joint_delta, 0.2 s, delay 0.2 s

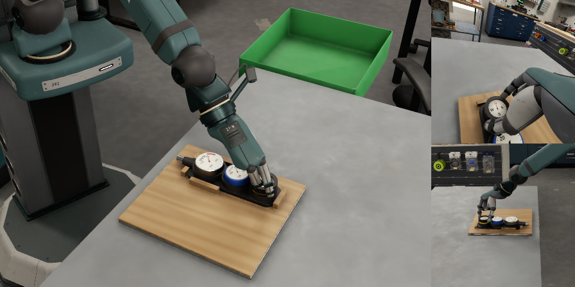R joints -8 35 91 11 35, 727 128 52, 13 36 -92, 95 -32 0, 33, tips 16 12 125, 15 75 126, 6 45 63. Torso joints 479. Camera 1266 -374 726, -63 46 -63, 59 81 0

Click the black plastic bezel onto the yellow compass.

R500501501499500504t499499500i500507500m500500507
